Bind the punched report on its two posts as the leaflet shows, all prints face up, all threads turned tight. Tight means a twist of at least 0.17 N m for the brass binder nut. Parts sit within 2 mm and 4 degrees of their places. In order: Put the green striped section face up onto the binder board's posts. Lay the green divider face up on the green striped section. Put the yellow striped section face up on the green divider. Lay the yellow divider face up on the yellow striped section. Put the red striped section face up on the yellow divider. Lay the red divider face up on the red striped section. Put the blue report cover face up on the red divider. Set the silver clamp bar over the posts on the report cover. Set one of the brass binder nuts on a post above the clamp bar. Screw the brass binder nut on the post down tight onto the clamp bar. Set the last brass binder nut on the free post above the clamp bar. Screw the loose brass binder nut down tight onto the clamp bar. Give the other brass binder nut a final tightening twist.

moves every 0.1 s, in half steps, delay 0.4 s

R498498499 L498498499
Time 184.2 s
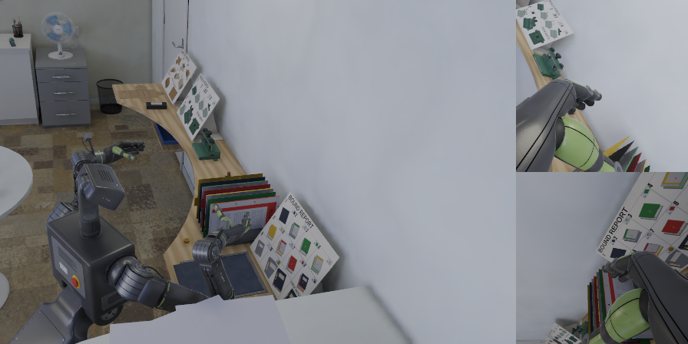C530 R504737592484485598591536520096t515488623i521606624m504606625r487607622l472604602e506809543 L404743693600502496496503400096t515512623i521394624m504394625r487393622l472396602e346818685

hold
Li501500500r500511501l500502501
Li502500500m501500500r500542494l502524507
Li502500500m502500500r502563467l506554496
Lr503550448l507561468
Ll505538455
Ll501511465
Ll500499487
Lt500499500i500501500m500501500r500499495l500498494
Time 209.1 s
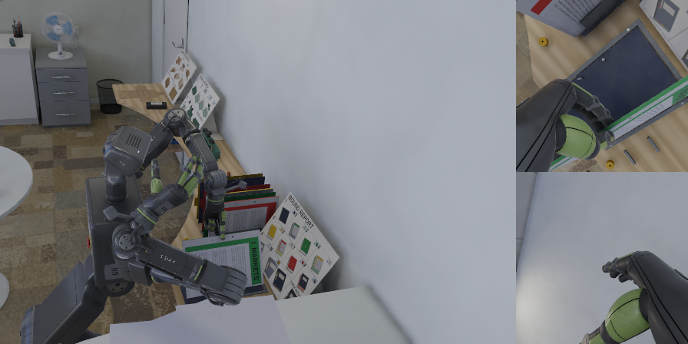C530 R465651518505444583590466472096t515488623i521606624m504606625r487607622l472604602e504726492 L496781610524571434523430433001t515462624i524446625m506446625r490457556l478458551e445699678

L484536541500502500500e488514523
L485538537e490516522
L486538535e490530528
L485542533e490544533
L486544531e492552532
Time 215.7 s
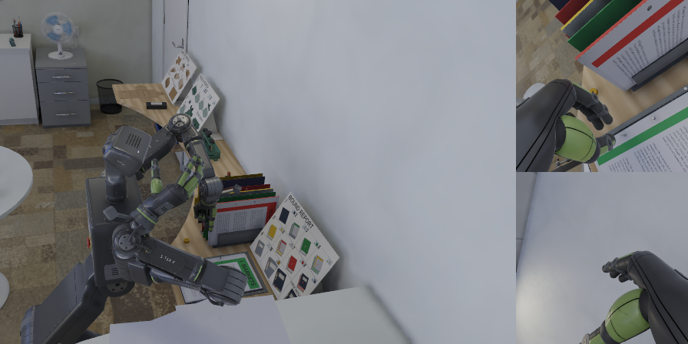C530 R465651518505444583590466472096t515488623i521606624m504606625r487607622l472604602e504726492 L484784633509597477533476409011t515466624i523440625m506439626r490459565l478461559e449704678

L555482588514500504500e503502499
L553490592512500503500
L553492592512500503500
L551502586510500502500
L547514576508500501500
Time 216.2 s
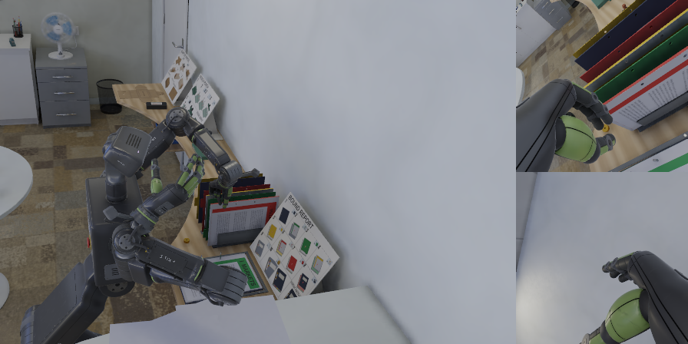C530 R465651518505444583590466472096t515488623i521606624m504606625r487607622l472604602e504726492 L497766647501600497534497406011t515466624i523440625m506439626r490460566l478461559e448695670

L536522558
L524524539
L511516520
hold
hold
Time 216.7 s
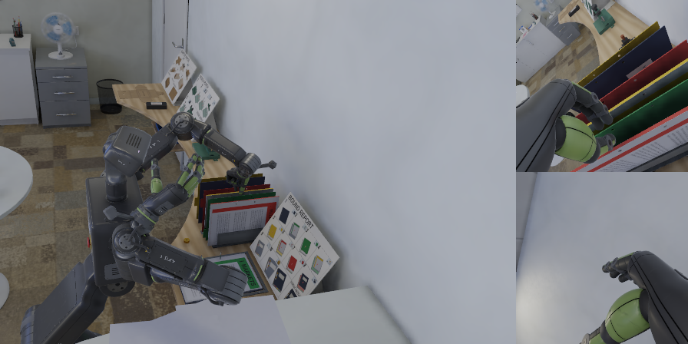C530 R465651518505444583590466472096t515488623i521606624m504606625r487607622l472604602e504726492 L511765671497600506534507406011t515466624i523440625m506439626r490460566l478461559e452700671

hold
L499508502502500501500
L499518502
L499524502
L497524501t500497500i500503500m500504500
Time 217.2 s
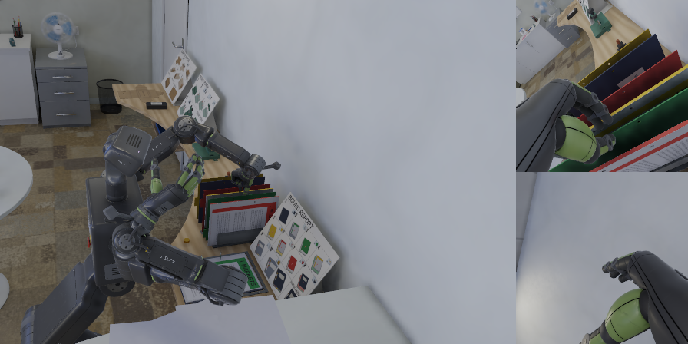C530 R465651518505444583590466472096t515488623i521606624m504606625r487607622l472604602e504726492 L515769676498600507534507406011t515466624i523440625m506439626r490460566l478461559e454703672

L497520501t500495499i500501500m500503499r500500499l501500500
L497518501501500498500t500498500i500503500m500503500r500499500
L497514501t500495499m500503499r500500499
L497510503t500501500m500501500r500500501
L497506503
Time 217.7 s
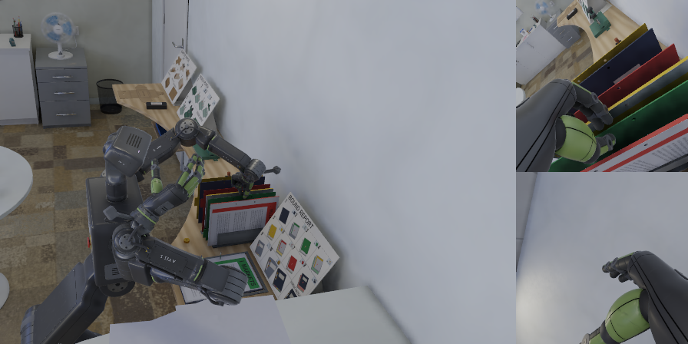C530 R465651518505444583590466472096t515488623i521606624m504606625r487607622l472604602e504726492 L515774676497600508534508406010t515466624i523440625m506440626r490460566l478461559e455706672

hold
L497498501m500499500
Lt500497500i500504500m500504500
hold
Lt500496500i500505500
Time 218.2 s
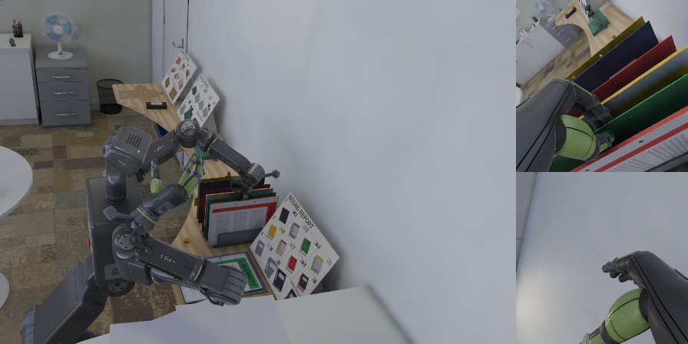C530 R465651518505444583590466472096t515488623i521606624m504606625r487607622l472604602e504726492 L515778676498600508534508406003t515463624i523443625m506444625r490460566l479461559e456708672

Lt500501500i500502500m500499500
Lt500494498i499502499m500503499r500500498l500500499
Lt501487495i499505497m499506497r500500497l500500497
Lt502482493i498507497m499508496r500500497
Lr500500497l501500497
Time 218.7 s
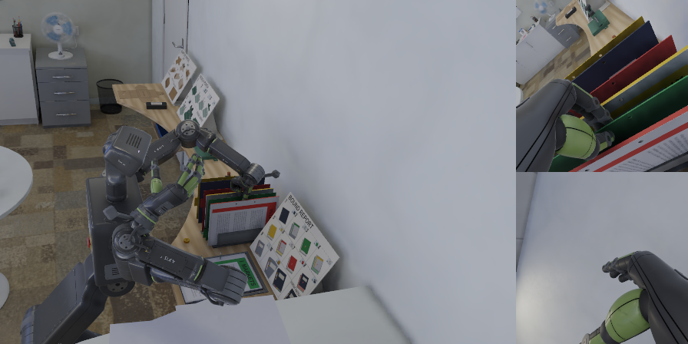C530 R465651518505444583590466472096t515488623i521606624m504606625r487607622l472604602e504726492 L515778676498600508534508406000t515462624i524447626m506447625r490460567l479461559e456708672

Li498507497m500508496r500500497
Lt502485494i499508497r500500497l501499498
Lr500500497l500500498
L497494501r500500497l500500498
L497474501498500499500
L497452503495500498500i498507497r500499498l500499498
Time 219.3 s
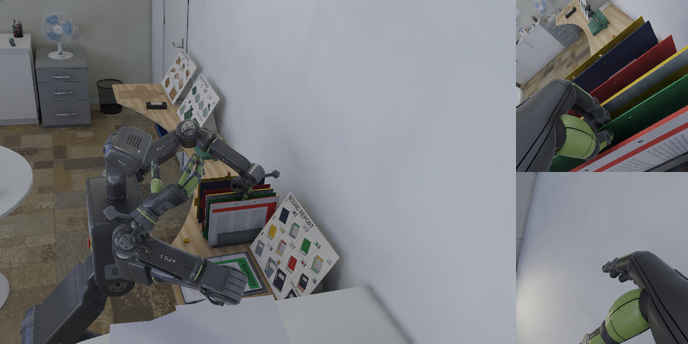C530 R465651518505444583590466472096t515488623i521606624m504606625r487607622l472604602e504726492 L515778676498600508534508406000t515459623i523448625m506448625r490460562l479461555e456708672

L497430503492500499500e481468498
L495416502490500498500e478462495
L488410497492500499500r499499499l500499499
L478408495495498498500
L464406488496500498500
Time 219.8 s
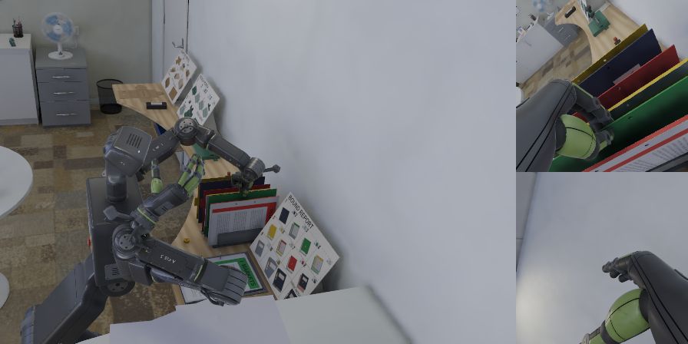C530 R465651518505444583590466472096t515488623i521606624m504606625r487607622l472604602e504726492 L515771676498600506534506406000t515460623i524448625m507448625r491460558l479460552e454705673

L453406483r500499499
L449406482
L449406482e455444478
L448408479498500499500e451442472
L447414472495500498500e451450473
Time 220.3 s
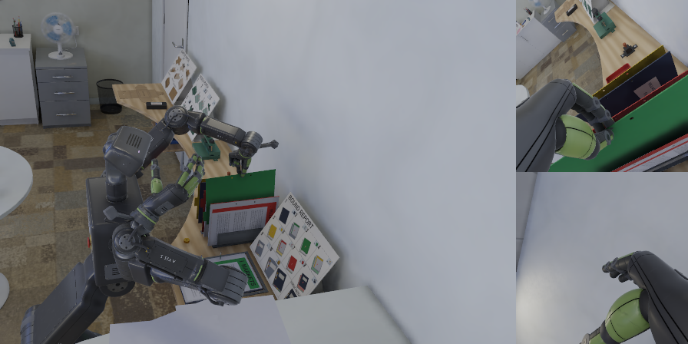C530 R465651518505444583590466472096t515488623i521606624m504606625r487607622l472604602e504726492 L510746674500600500534500406000t515460623i524448625m507448625r490459557l478458551e446694672

L447444461483500494500e450466493
L448476450473500492500e451482515
L452496446467500490500e454496530
L457506445464500488500e457504533
L464524442466500489500
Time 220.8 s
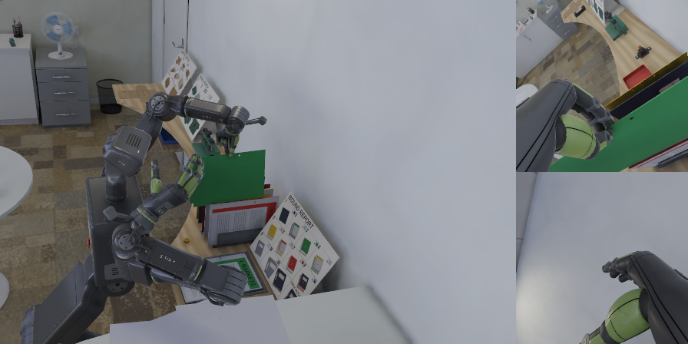C530 R465651518505444583590466472096t515488623i521606624m504606625r487607622l472604602e504726492 L496722666502600497534496406000t515460623i524448625m507448625r490458556l478458551e433680668

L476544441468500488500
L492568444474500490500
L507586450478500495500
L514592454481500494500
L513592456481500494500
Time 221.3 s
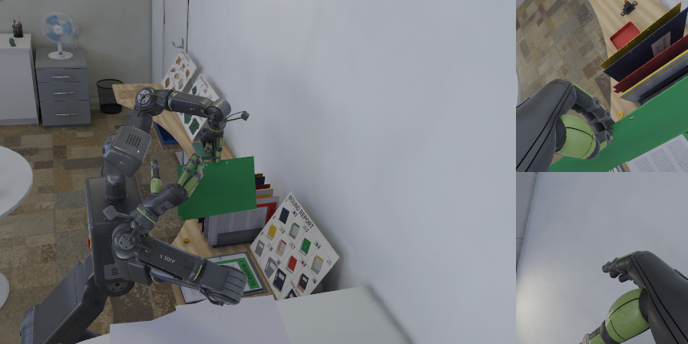C530 R465651518505444583590466472096t515488623i521606624m504606625r487607622l472604602e504726492 L486724649512594467532465412000t515460623i524448625m507448625r490458556l478458551e420679674

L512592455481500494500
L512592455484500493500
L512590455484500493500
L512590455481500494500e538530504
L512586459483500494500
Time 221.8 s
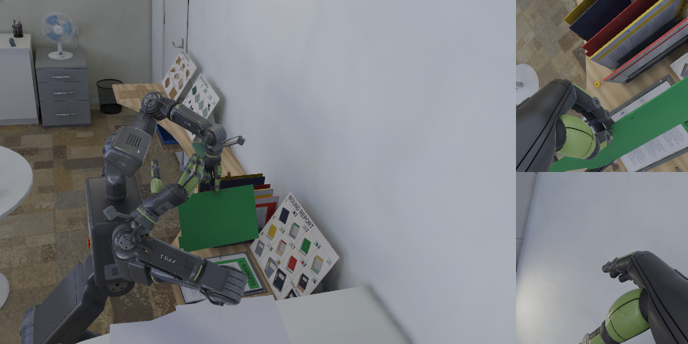C530 R465651518505444583590466472096t515488623i521606624m504606625r487607622l472604602e504726492 L488748634518584450529446421000t515460623i524448625m507448625r490458556l478458551e424686682

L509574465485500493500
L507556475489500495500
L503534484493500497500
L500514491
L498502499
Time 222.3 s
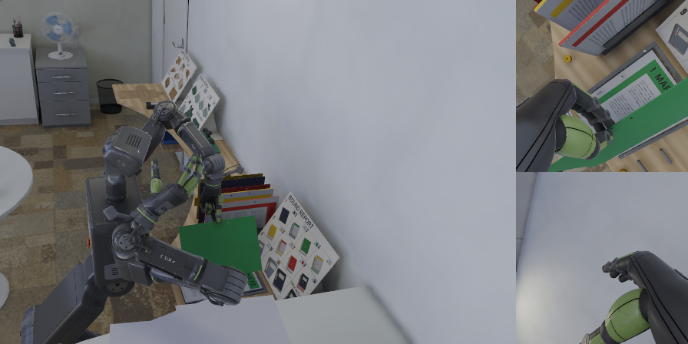C530 R465651518505444583590466472096t515488623i521606624m504606625r487607622l472604602e504726492 L492773621523574437526433431000t515460624i524448625m507448625r490458556l478458551e435695684

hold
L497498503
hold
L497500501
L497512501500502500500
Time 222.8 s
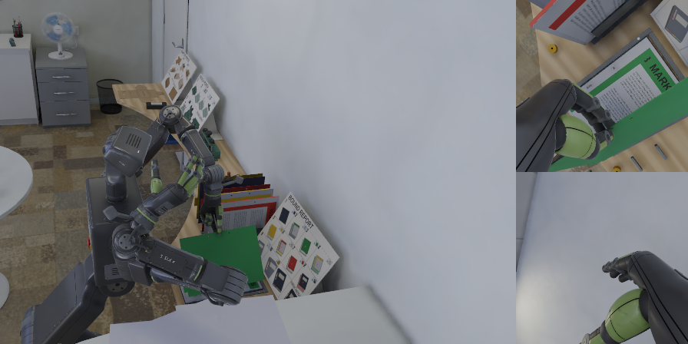C530 R465651518505444583590466472096t515488623i521606624m504606625r487607622l472604602e504726492 L493779617524571434525429434000t515460624i524448625m507448625r490458556l478458551e439699683

L497528503
L492534512500504500500
L491534520e500512511
L487538529
L484544537e488532532
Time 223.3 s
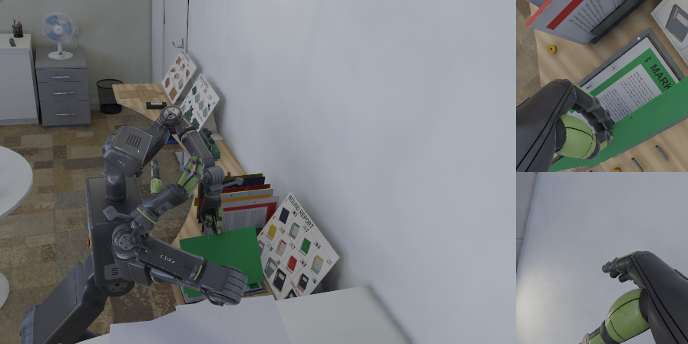C530 R465651518505444583590466472096t515488623i521606624m504606625r487607622l472604602e504726492 L493782618523571433524429433000t515460624i524448625m507448625r490458556l478458551e440700684

L483548538e488548536
L486550535e490554537
L488552532e492554532
L488552527e492554527
L491546520e495550522
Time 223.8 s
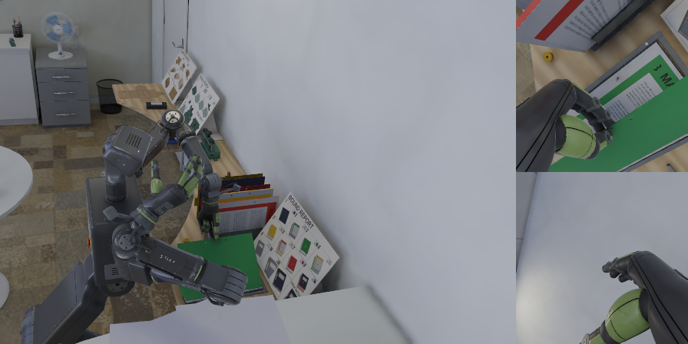C530 R465651518505444583590466472096t515488623i521606624m504606625r487607622l472604602e504726492 L490793624522571433523429433000t515460623i524448625m507448625r490458556l478458551e439706688

L494534513e499534513
L495516506
Lt503486495m498509495r500499499
L497498501
hold
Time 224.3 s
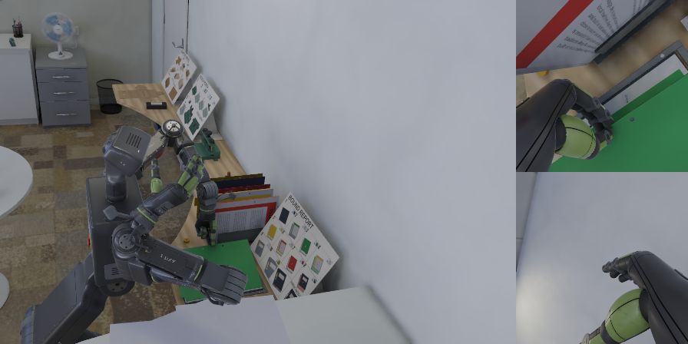C530 R465651518505444583590466472096t515488623i521606624m504606625r487607622l472604602e504726492 L488807631522571433523429433000t516459623i524447625m507447625r490458556l478458551e437720696

L497500501
L497508503
L495516506
L496520509
L497520507e500524504
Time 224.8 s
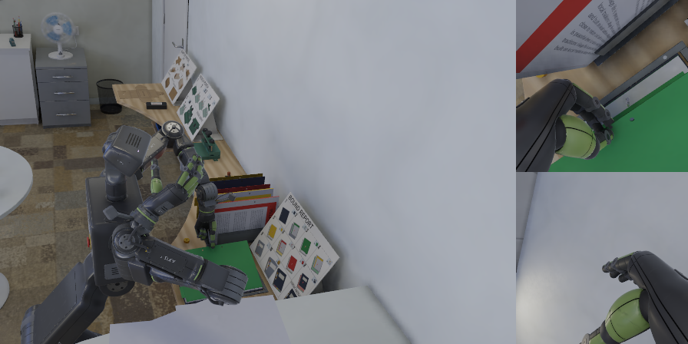C530 R465651518505444583590466472096t515488623i521606624m504606625r487607622l472604602e504726492 L487808632523571433523429433000t516459623i524447625m505447625r490457556l478458551e437722697

L495518506500502500500t502486494i497509496e497528507
L495516506e494524508
L498508505
hold
hold
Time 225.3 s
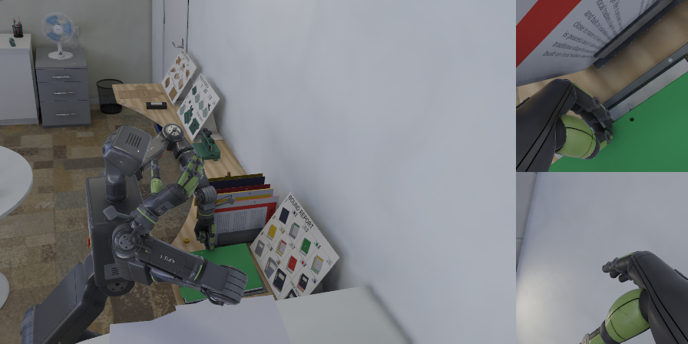C530 R465651518505444583590466472096t515488623i521606624m504606625r487607622l472604602e504726492 L487813633522570433523429433000t516459623i524447625m505447625r490457556l478458551e437726698

hold
L498500499
L498504499500502500500
L498506499500504500500
L498508499t502487496m501510494
L498510499
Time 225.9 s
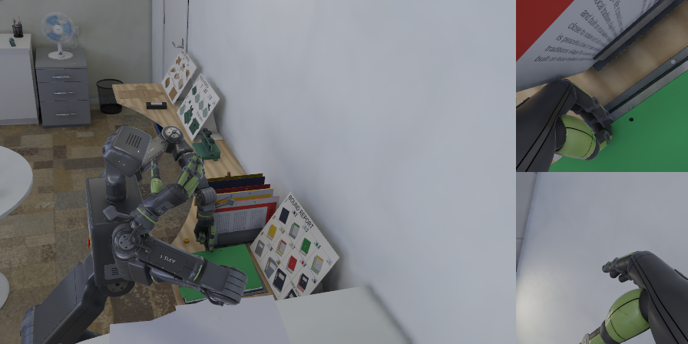C530 R465651518505444583590466472096t515488623i521606624m504606625r487607622l472604602e504726492 L486815634522570432523429433000t515459623i523447625m505447625r490457556l478458551e436729699

L498510499
L498510499
L500510500
L500512500
L500510500
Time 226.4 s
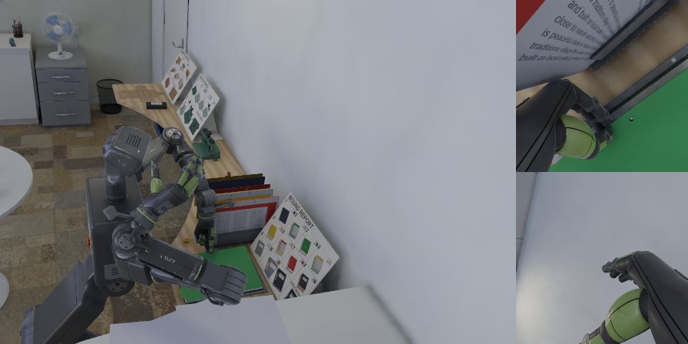C530 R465651518505444583590466472096t515488623i521606624m504606625r487607622l472604602e504726492 L487817634521570432521429433000t515459623i523447625m507447625r490457556l478458551e437730699

L500510500
L498510499
L498508499
L498504499
hold
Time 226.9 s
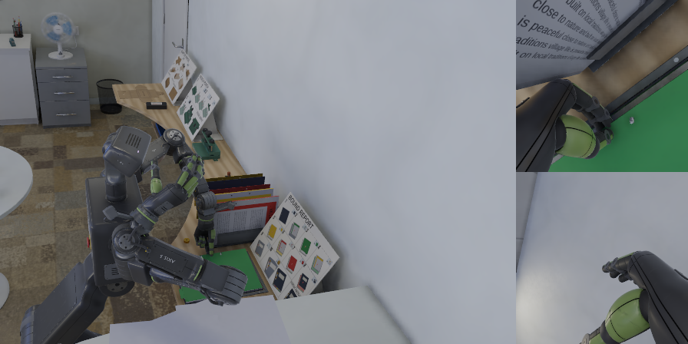C530 R465651518505444583590466472096t515488623i521606624m504606625r487607622l472604602e504726492 L486820634521570432522429433000t516459623i523446625m508446626r490457556l478458551e437732699

hold
Lt501491497i499508497m498509495
Lt500497499i500503499m499503498
Lt500501500i500499500m500499500
Lt500503500i500497500m501497500
Lt500506500i500496499m501496499
Lt500505500i499497499
Li499498500
